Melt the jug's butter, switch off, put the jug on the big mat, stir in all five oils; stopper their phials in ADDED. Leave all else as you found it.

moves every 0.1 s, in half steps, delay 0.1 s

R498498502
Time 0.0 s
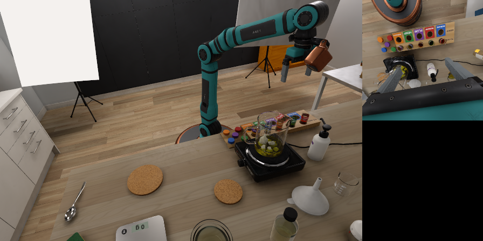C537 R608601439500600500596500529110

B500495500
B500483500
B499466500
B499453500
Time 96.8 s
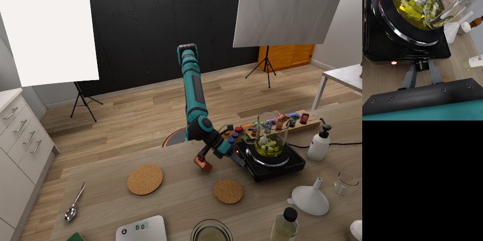C537 R544668386568565467519441421031

hold
hold
hold
hold
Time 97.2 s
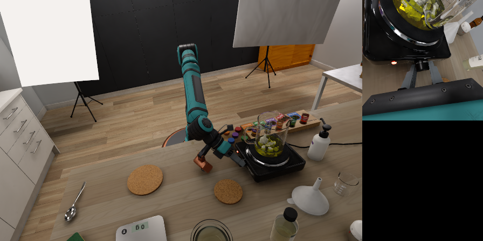C537 R544668386568565467519441421031

hold
hold
hold
hold
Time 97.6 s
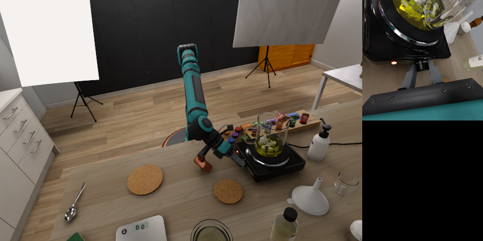C537 R544668386568565467519441421031

hold
hold
hold
hold
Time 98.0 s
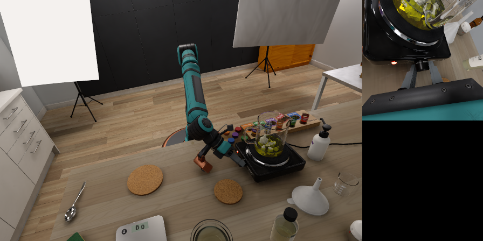C537 R544668386568565467519441421031

hold
hold
hold
hold
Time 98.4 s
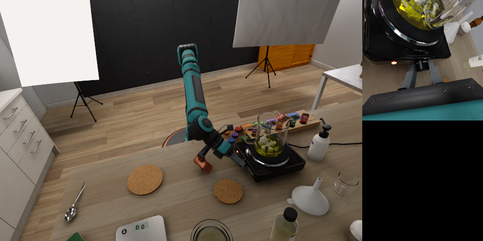C537 R544668386568565467519441421031

hold
hold
hold
hold
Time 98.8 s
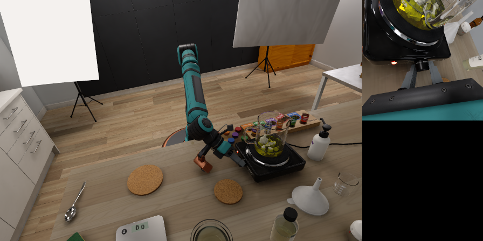C537 R544668386568565467519441421031

hold
hold
hold
hold
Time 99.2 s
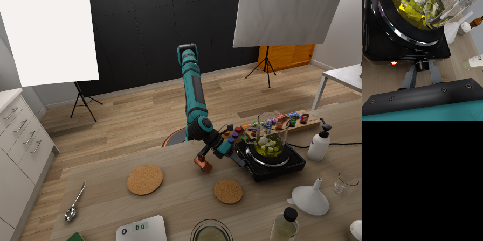C537 R544668386568565467519441421031

hold
hold
hold
hold
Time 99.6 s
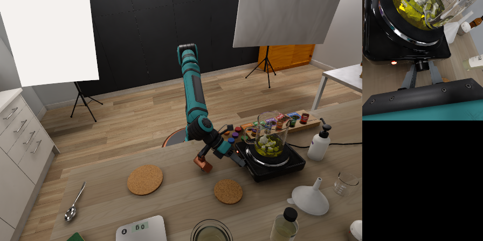C537 R544668386568565467519441421031

hold
hold
hold
hold
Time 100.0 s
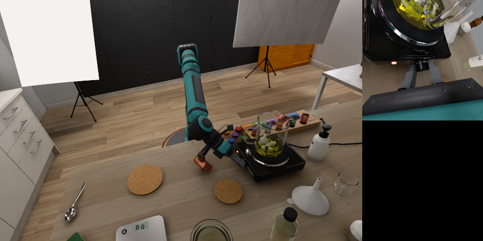C537 R544668386568565467519441421031

hold
hold
hold
hold
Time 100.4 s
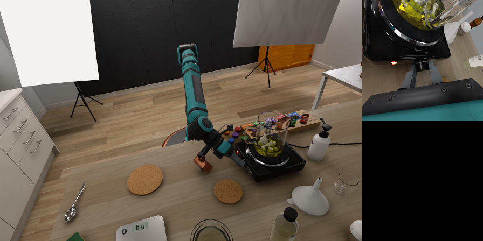C537 R544668386568565467519441421031

hold
hold
hold
hold
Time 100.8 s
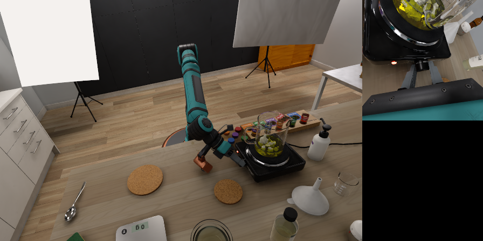C537 R544668386568565467519441421031

hold
hold
hold
hold
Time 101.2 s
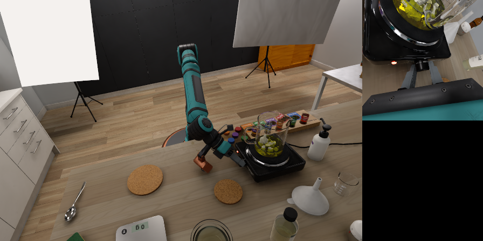C537 R544668386568565467519441421031

hold
hold
hold
hold
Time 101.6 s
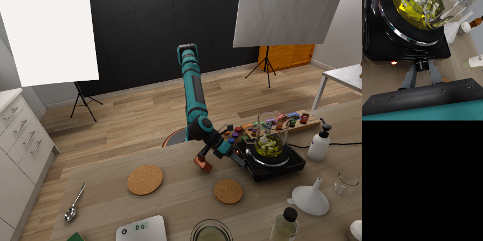C537 R544668386568565467519441421031

hold
hold
hold
hold
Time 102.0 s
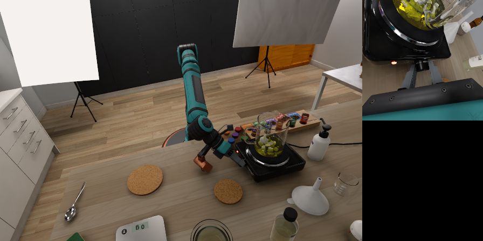C537 R544668386568565467519441421031

hold
hold
hold
hold
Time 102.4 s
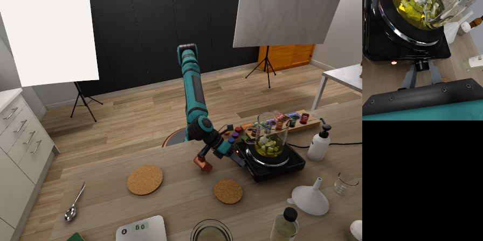C537 R544668386568565467519441421031

hold
hold
hold
hold
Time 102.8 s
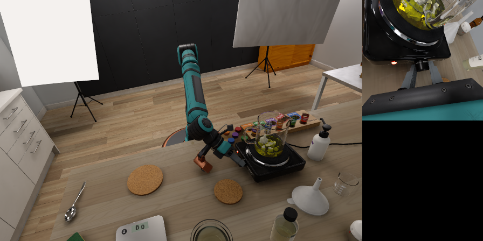C537 R544668386568565467519441421031

hold
hold
hold
hold
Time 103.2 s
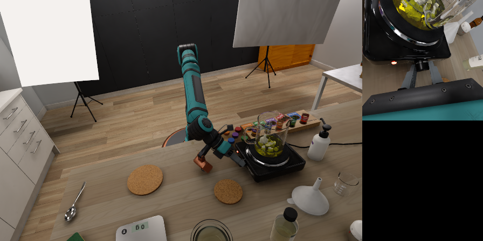C537 R544668386568565467519441421031

hold
hold
hold
hold
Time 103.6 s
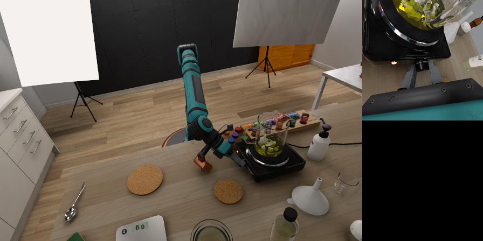C537 R544668386568565467519441421031

hold
hold
hold
hold
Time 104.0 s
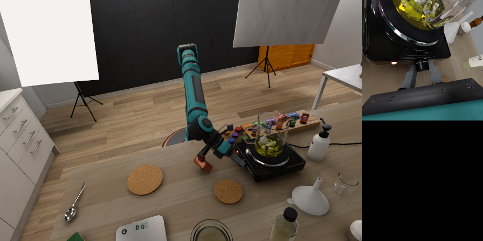C537 R544668386568565467519441421031

hold
hold
hold
hold
